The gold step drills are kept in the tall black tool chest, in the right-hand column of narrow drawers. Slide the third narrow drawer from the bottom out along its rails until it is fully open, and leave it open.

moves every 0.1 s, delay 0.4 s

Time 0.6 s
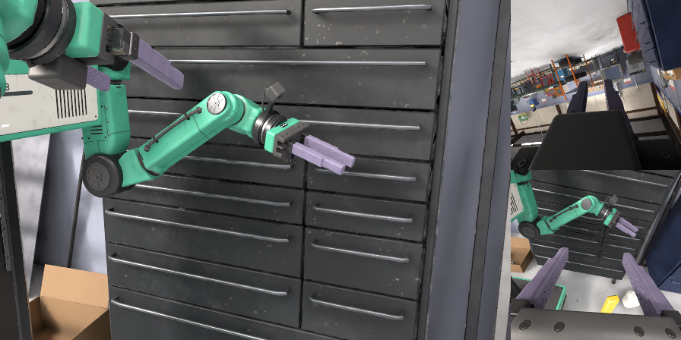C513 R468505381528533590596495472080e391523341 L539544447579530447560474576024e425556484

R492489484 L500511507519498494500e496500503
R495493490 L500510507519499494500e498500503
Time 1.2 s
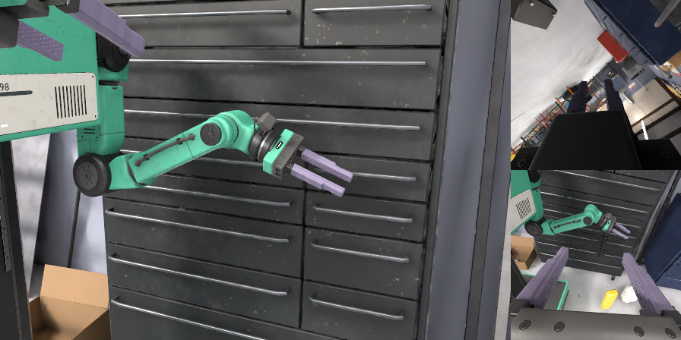C513 R463497367528533590596495472080e391517338 L540552451586536464551440562024e421556485

L499506504519502496500
L499506504519502496500
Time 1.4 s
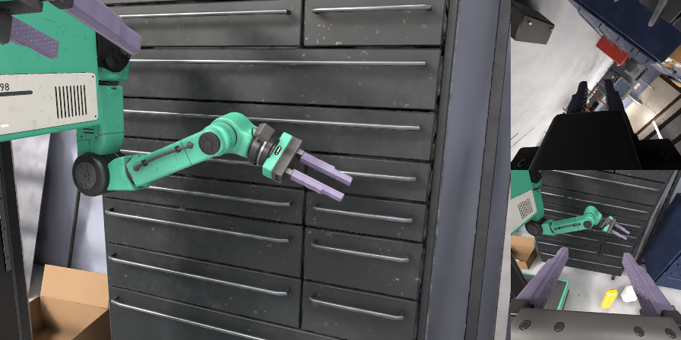C513 R462497366528533590596495472080e391517338 L540555452588538471548427550024e420556485

L499505503519502497500
L499504503519503498500e506500507
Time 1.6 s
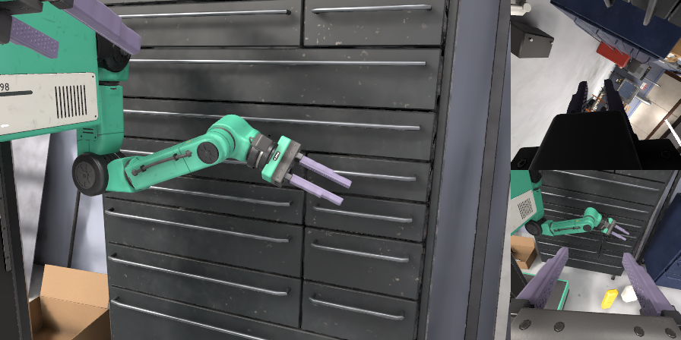C513 R462497366528533590596495472080e391517338 L540557453589539474546421541024e420556486

L500504503519503498500e507500509
L500503502519503498500e507500508
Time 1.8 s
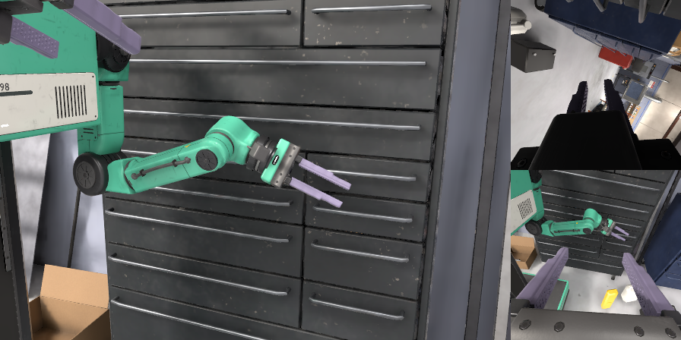C513 R462497366528533590596495472080e391517338 L540559454589540480544414525024e420556487

L500503502519504498500
L500502501519504498500
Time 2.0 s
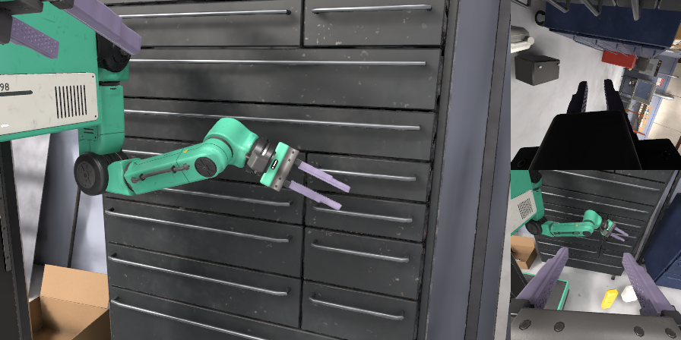C513 R462497366528533590596495472080e391517338 L540560454590541484543410512024e420556487

L500503501519504499500
L501502502519505499500
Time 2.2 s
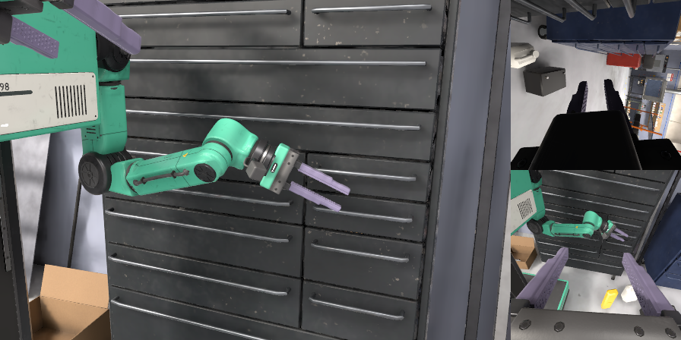C513 R462497366528533590596495472080e391517338 L540561455590542488542409497024e421556489

L501502502519505500500
L501502501519505500500
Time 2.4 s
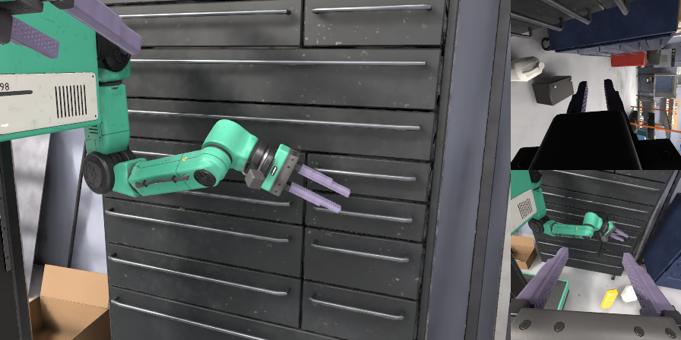C513 R462497366528533590596495472080e390517338 L540561455590542491540410483024e423556491

L501502500519505500500
L502501501519505501500e514499506
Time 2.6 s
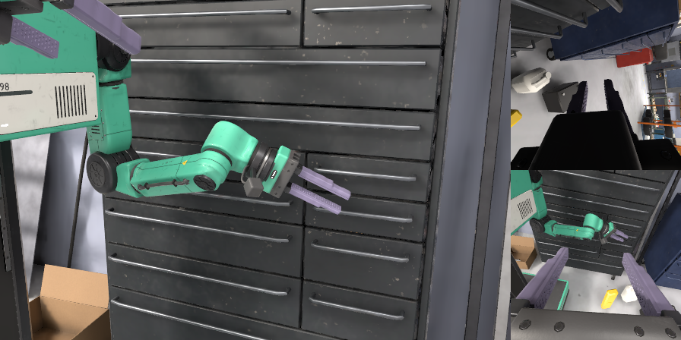C513 R462497366528533590596495472080e390517338 L540562455590543495539414469024e425556492

L501501501519505502500
L502501502519505502500
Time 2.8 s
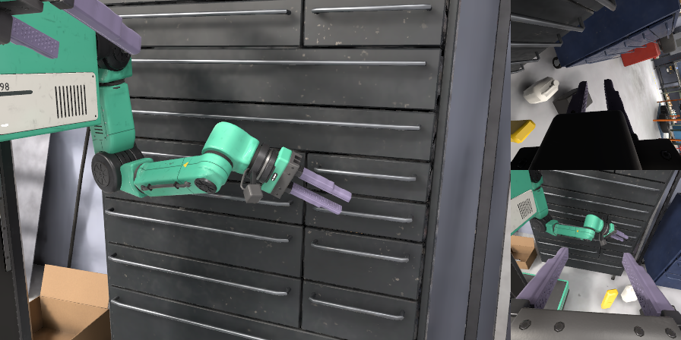C513 R462497366528533590596495472080e390517338 L540562455590544498538419455024e427556494

L502502502518505502500
L502501501518505502500
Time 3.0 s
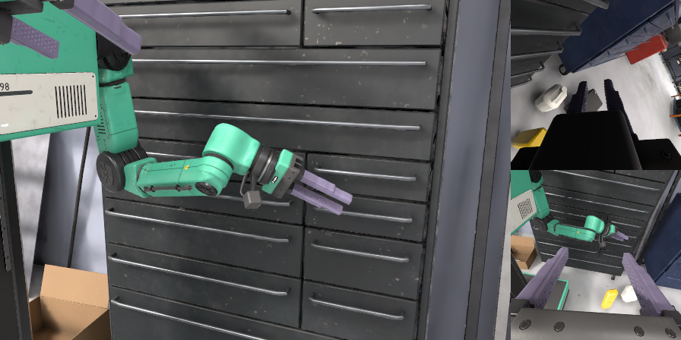C513 R462497366528533590596495472080e390517338 L541563455590544501536427442024e429555494

L503501501519506502500
L503501502519506503500
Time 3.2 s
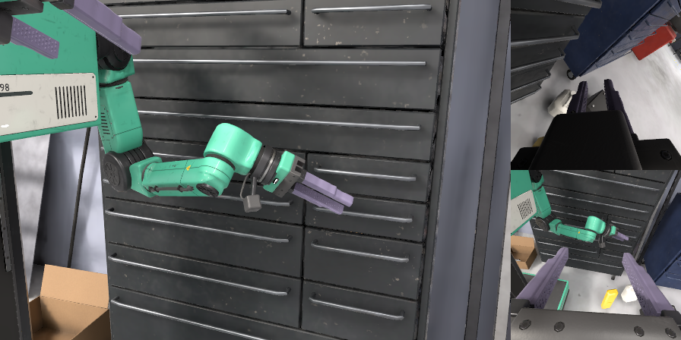C513 R462497366528533590596495472080e391517338 L541563455589545504535437431024e432555496

L503501503518505503500
L503501503518505504500
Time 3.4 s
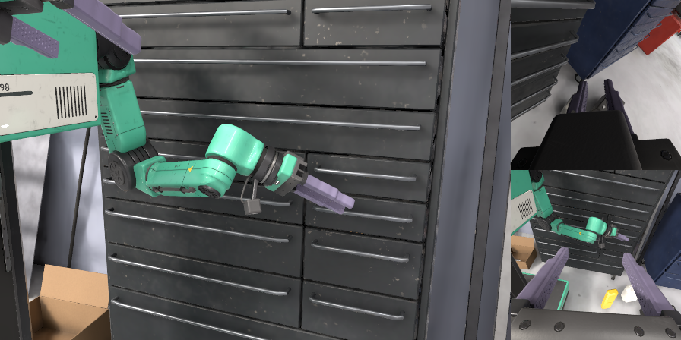C513 R462497366528533590596495472080e391517338 L542564456588546507533447422024e434555496

L504500503518506504500e515495502
L504501503518506505500e515494502
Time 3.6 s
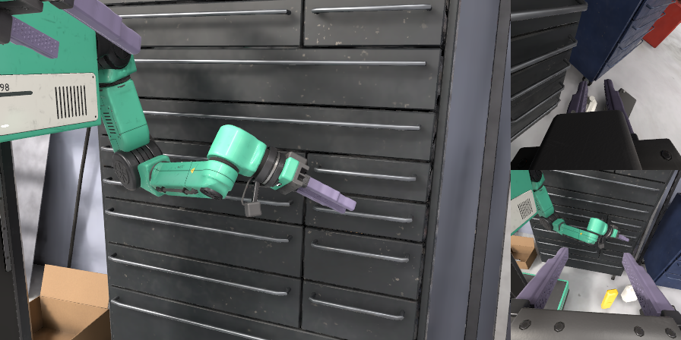C513 R462497366528533590596495472080e391517338 L543564456588547510531460414024e437554497

L504501504518505505500
L504500505518505505500
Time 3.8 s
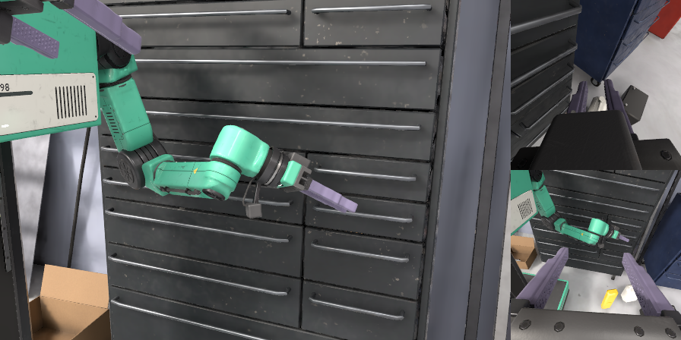C513 R462497366528533590596495472080e391517338 L543565456587547513528473408024e439554497

L504501506518505506500
L505501507518505507500
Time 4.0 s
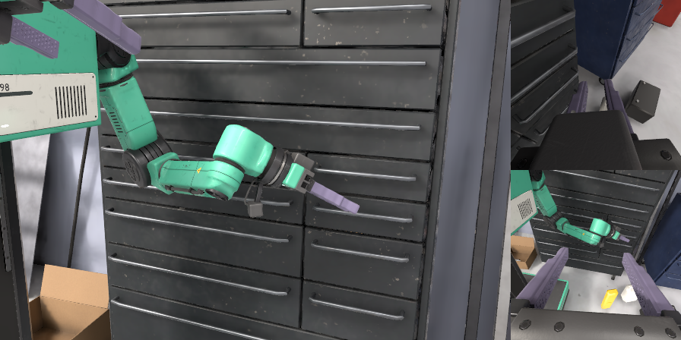C513 R462497366528533590596495472080e391517338 L544565457586549516525487404024e442553497

L505500507518505507500
L504500507517505508500
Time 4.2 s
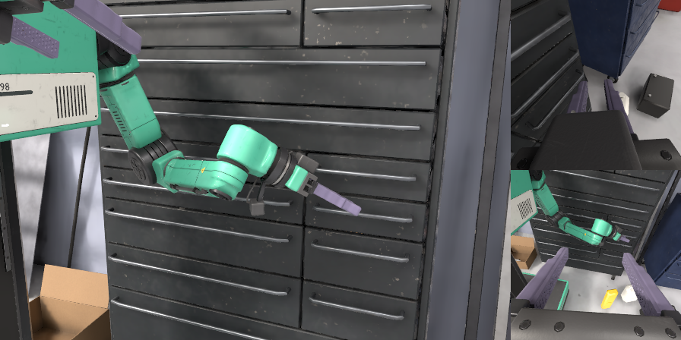C513 R462497366528533590596495472080e390517338 L545565457585550519521501402024e445551497

L504500508517505509500
L504499508515504508500
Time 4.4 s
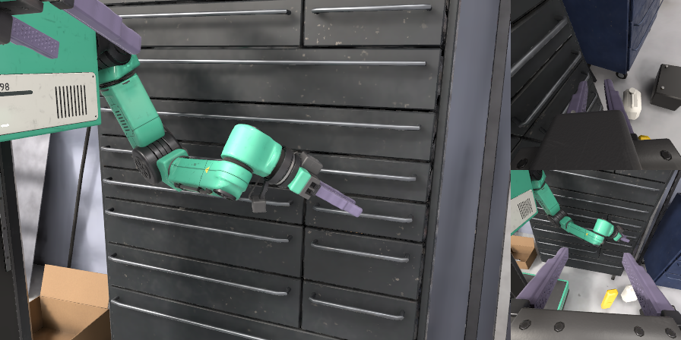C513 R462497366528533590596495472080e390517338 L546565458583551522518512402024e447550497

L503499507511503506500
L502499505507502504500
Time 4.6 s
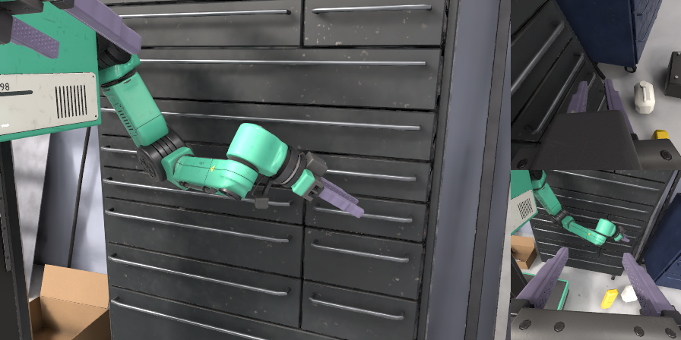C513 R462497366528533590596495472080e390517338 L547566460581552527512529405024e450549497

hold
hold
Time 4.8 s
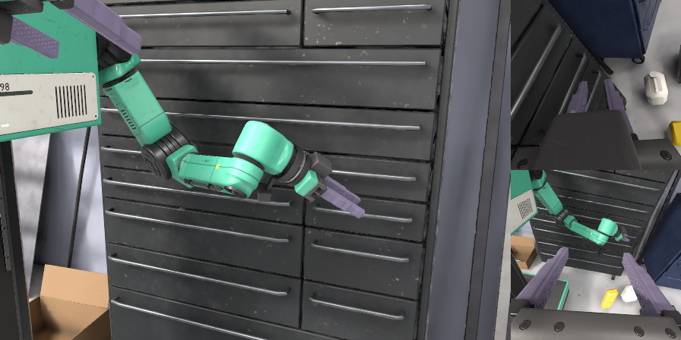C513 R462497366528533590596495472080e390517338 L548566462578554530506542409024e452548496

hold
hold
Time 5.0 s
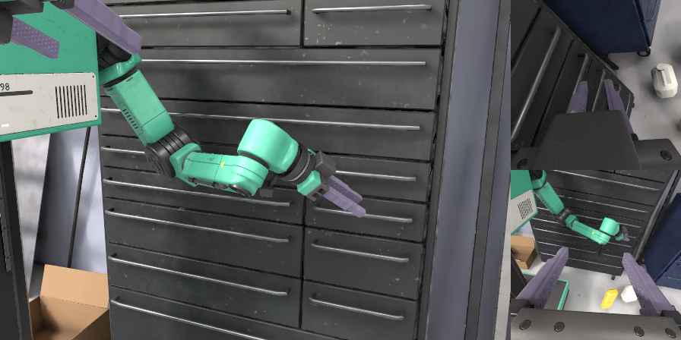C513 R462497366528533590596495472080e390517338 L549566463576555533503548413024e454547496

hold
R499498502 L499499501
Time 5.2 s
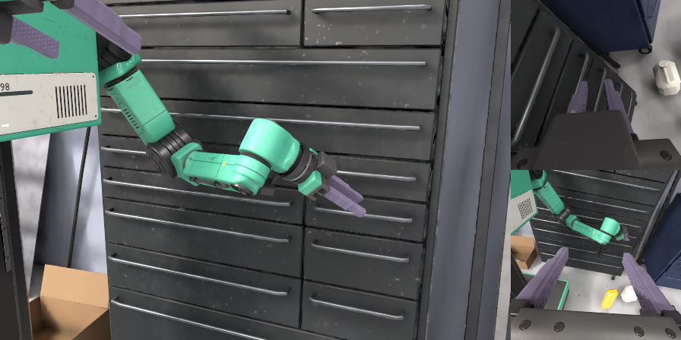C513 R462497366528533590596495472080e390517338 L549566463576556533502549413024e455547495

hold
R499499502
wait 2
L502500507504502504500
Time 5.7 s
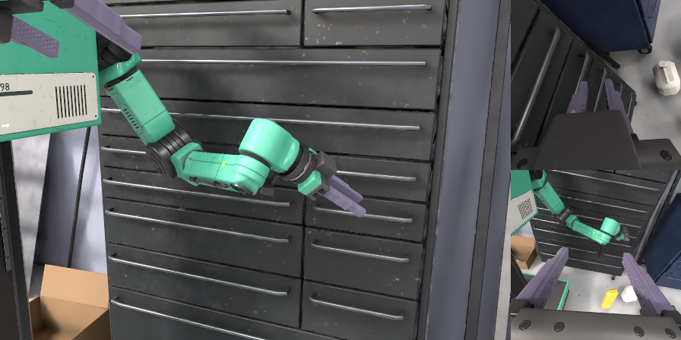C513 R462497366528533590596495472080e390517338 L549566463576556533502549413024e455547495

L506501513509504509500
L510504519512504511500
L514508522513505512500
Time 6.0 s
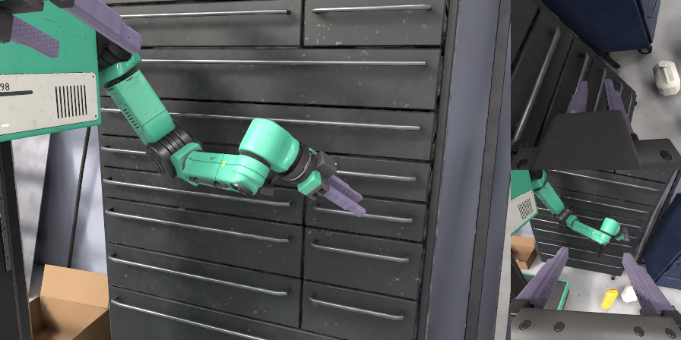C513 R462497367528533590596495472080e390517338 L549566463576556533502549413024e455547495

L516512523514505513500
L517515522514505512500
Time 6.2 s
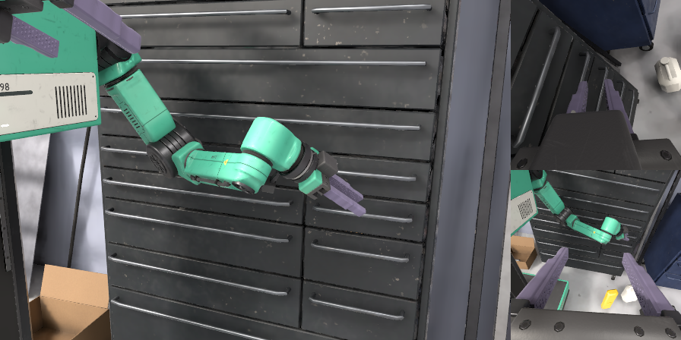C513 R462497367528533590596495472080e390517338 L550566465574557534498553415024e455547496

L517516518510504509500
L516515515506502506500
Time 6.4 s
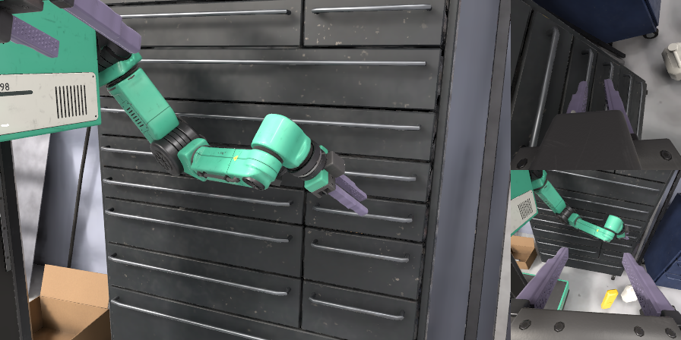C513 R462497367528533590596495472080e390517338 L552567469570560537490560421024e458545496

L513513512503501503500
L510511509
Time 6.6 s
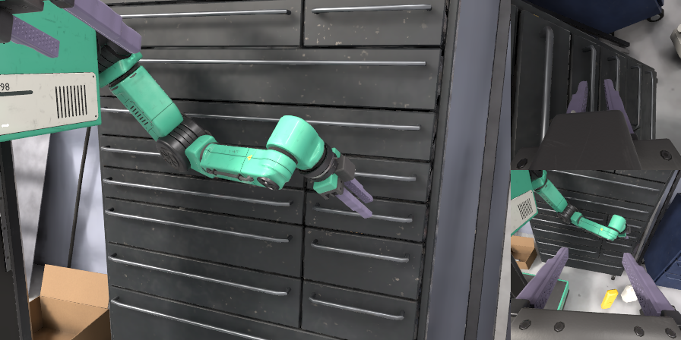C513 R462497367528533590596495472080e390517338 L556570474566563541481567428024e461543496

L507508506
L505504503
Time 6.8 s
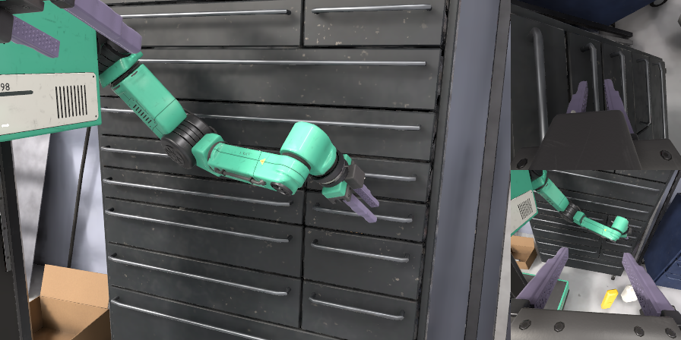C513 R462497367528533590596495472080e390517338 L560574478563564544475570433024e463541495

hold
hold
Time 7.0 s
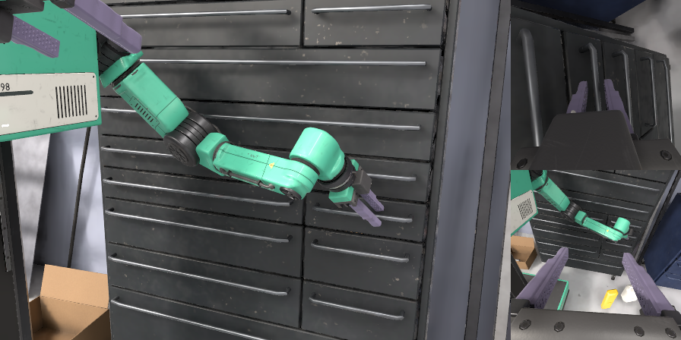C513 R462497367528533590596495472080e390517338 L563577480562565545473571435024e465540494

L499500501500500500476
hold
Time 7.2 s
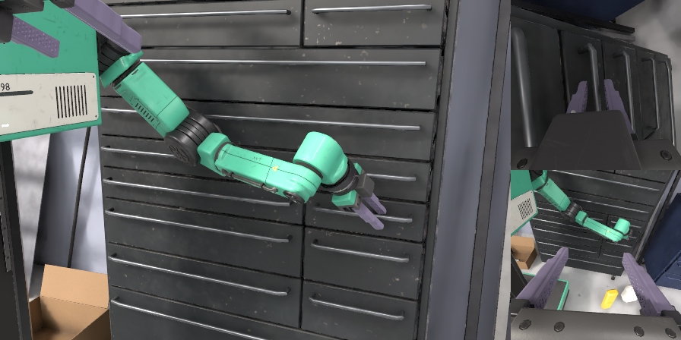C513 R462497367528533590596495472080e390517338 L564578481562565545474571435024e465539494

hold
hold
hold
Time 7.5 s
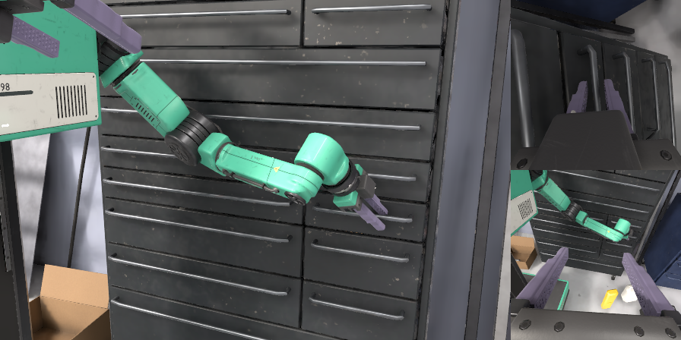C513 R462497367528533590596495472080e390517338 L565578481562565545473571435024e466539494

hold
hold
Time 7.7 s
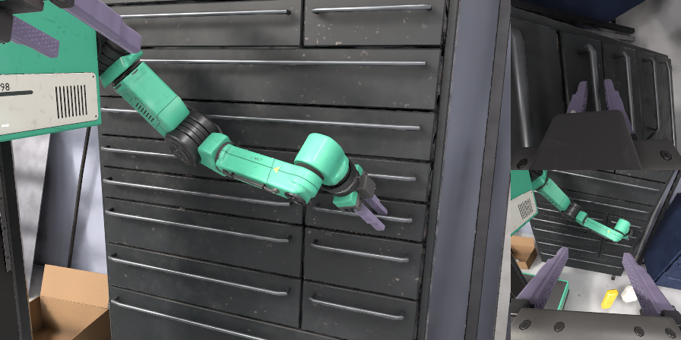C513 R462497367528533590596495472080e390517338 L565579481562565545473571435022e466539494

hold
L496499493
L492499484
L486499471499501500500
L482499461498501500500
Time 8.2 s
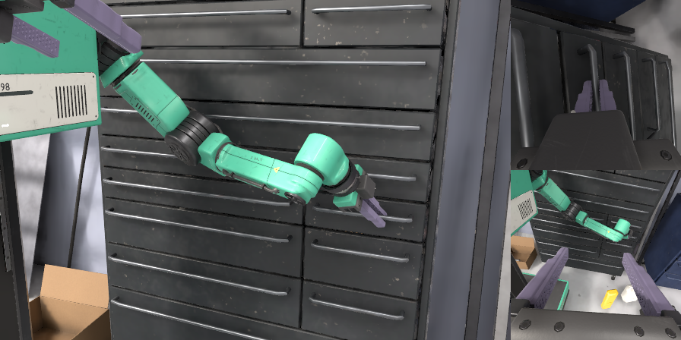C513 R462497367528533590596495472080e390517338 L565579481562564545474571435010e466539494

L479499454496503499500e496504485
L478499450495504498500e495504485
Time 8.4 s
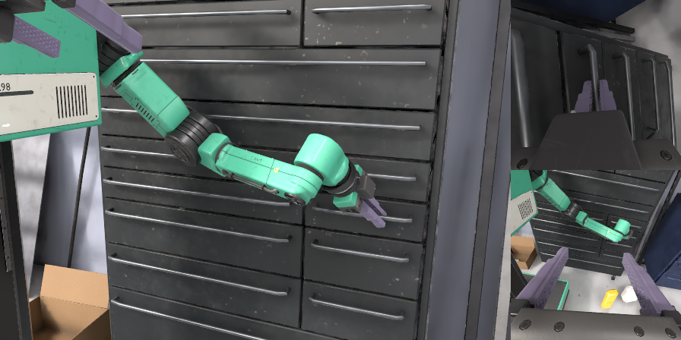C513 R462497367528533590596495472080e390517338 L564579481562564545474571435010e466539493

L477499448494504497500
L477499447494504497500
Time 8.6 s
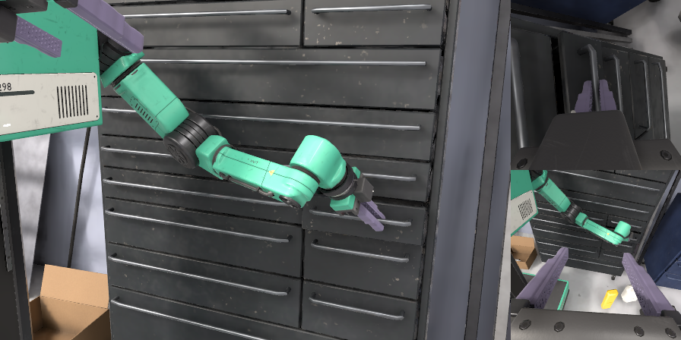C513 R462497367528533590596495472080e390517338 L562579474562565545474571434010e465540491

L476499446493504497500
L476499446493504498500
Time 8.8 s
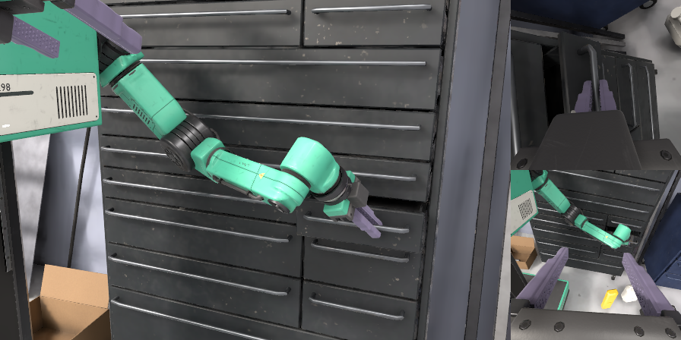C513 R462497367528533590596495472080e390517338 L558579464563565542473569433010e464540487

L476499447493504497500
L476499447494504497500
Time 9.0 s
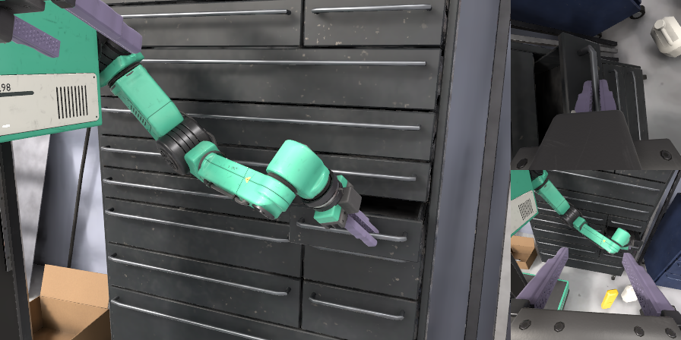C513 R462497367528533590596495472080e390517338 L553579453566565538473567431010e463541484

L477499448494504497500
L477499450494504498500
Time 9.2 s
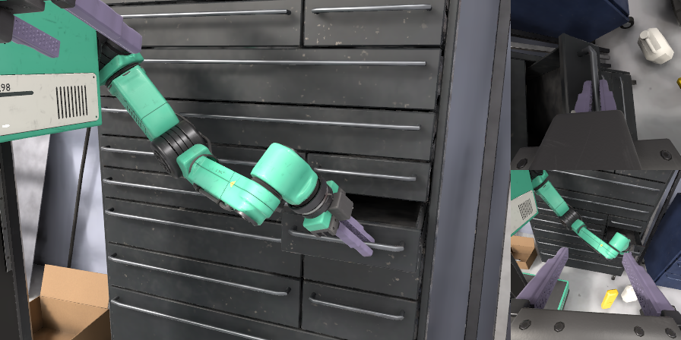C513 R462497367528533590596495472080e390517338 L549579441568566533472565429010e461542479

L479499455494503498500
L481499460494503498500
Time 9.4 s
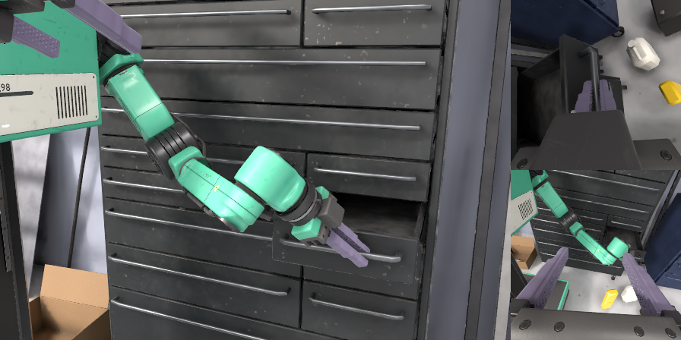C513 R462497367528533590596495472080e390517338 L544579430570565528471562427010e460542473

L485499468495503498500
L487499475496502499500
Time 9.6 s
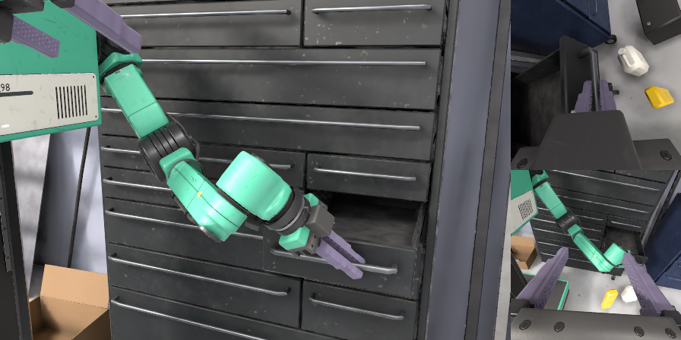C513 R462497367528533590596495472080e390517338 L540579419572565524470560426010e458541467

L490499481497502499500
L492499485
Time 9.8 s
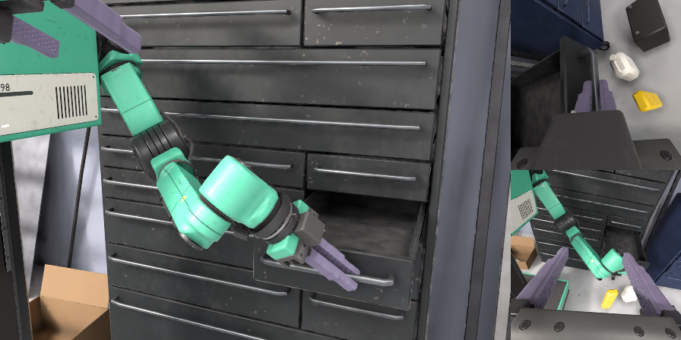C513 R462497367528533590596495472080e390517338 L536579410573565521470558424010e456540462

L493499489e501494494
L494499492499501500500e503495497
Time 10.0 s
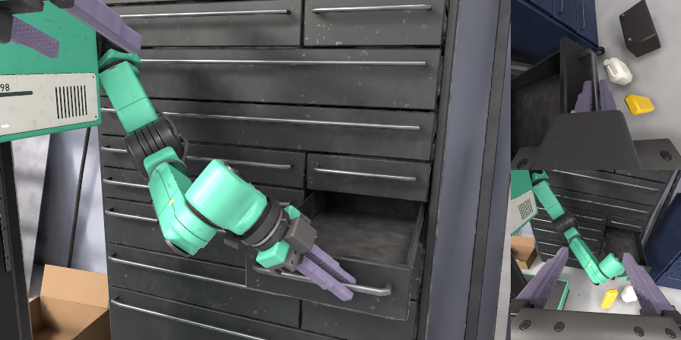C513 R462497367528533590596495472080e390517338 L534579404574564518469557424010e454538458

L495499494e502496497
L495499494e500496496
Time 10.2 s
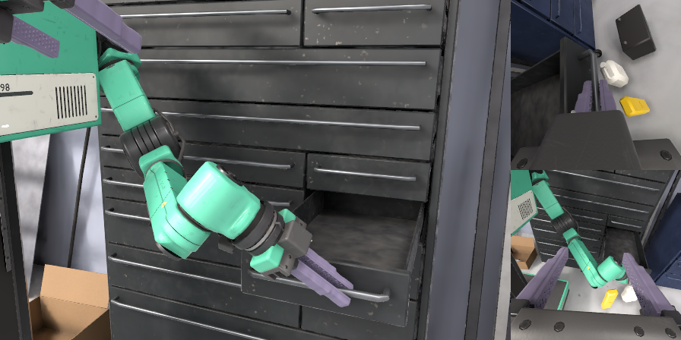C513 R462497367528533590596495472080e390517338 L532578399575564516469555423010e453537455

Le500497497
hold
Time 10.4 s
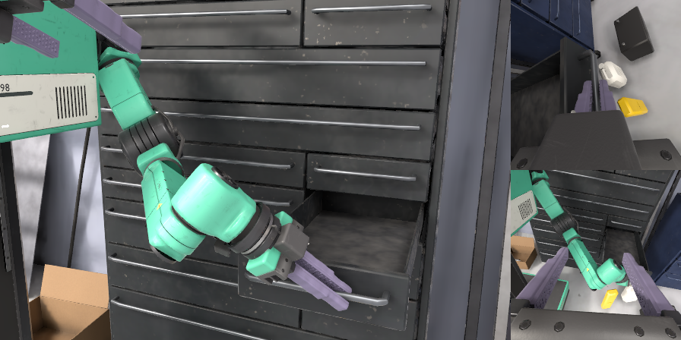C513 R462497367528533590596495472080e390517338 L532578397575564516469555423010e454535453

hold
L496499495
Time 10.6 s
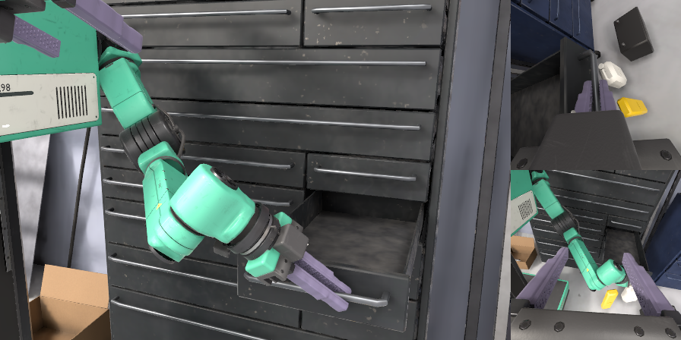C513 R462497367528533590596495472080e390517338 L531578397575564516469555423010e454535453

L496499495499501500516
hold
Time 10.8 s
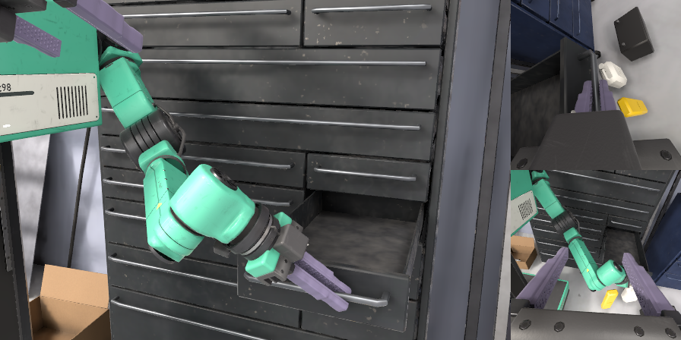C513 R462497367528533590596495472080e390517338 L531578397575564516469555423010e455534453

L496499496
hold
R500499503 L499498501
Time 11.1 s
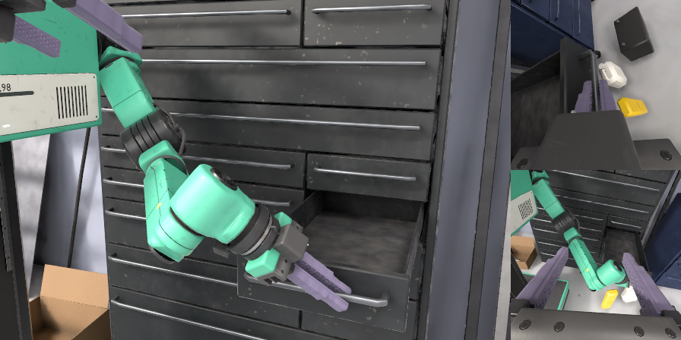C513 R462497367528533590596495472080e390517338 L531578397575564516469556423010e455534453

L494494501
L487487499499500500540
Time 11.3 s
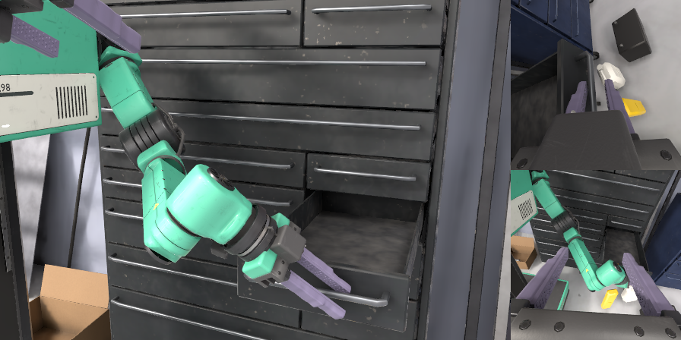C513 R462497366528533590596495472080e390517338 L530578395575564515468555423026e454534452

L479480498499500500540e500503505
R499499502 L473475497500500500540e500502503
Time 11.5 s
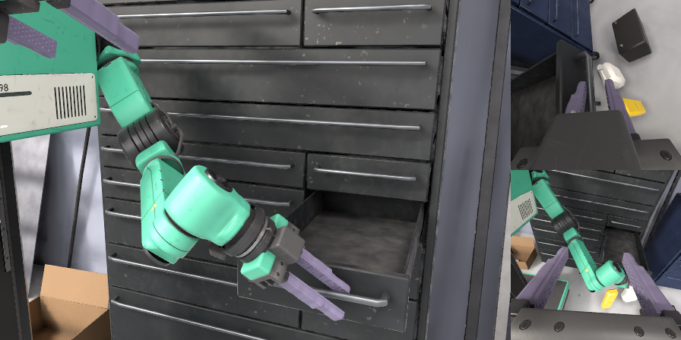C513 R462497366528533590596495472080e390517338 L530578395576564515469555423026e454534452

R500499502 L469471497501500500516e497501499
L468468496e498499496
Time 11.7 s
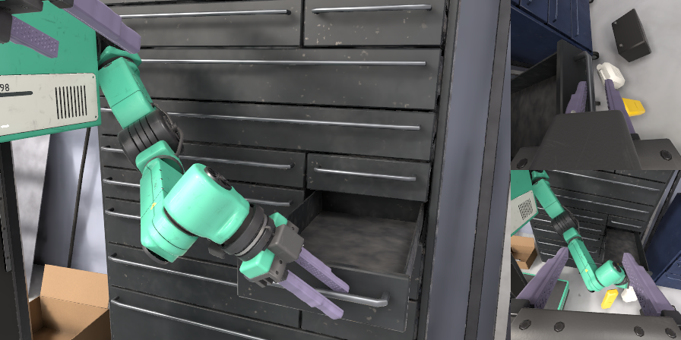C513 R462497366528533590596495472080e390517338 L529578395575564515468555423026e454535452

L473471497e502495496
L480478499e502495495
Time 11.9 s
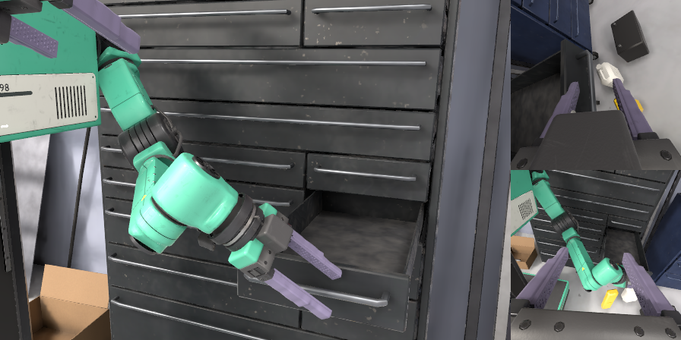C513 R462497366528533590596495472080e390517338 L525573394575564514468554422064e454536454

L489487500
hold
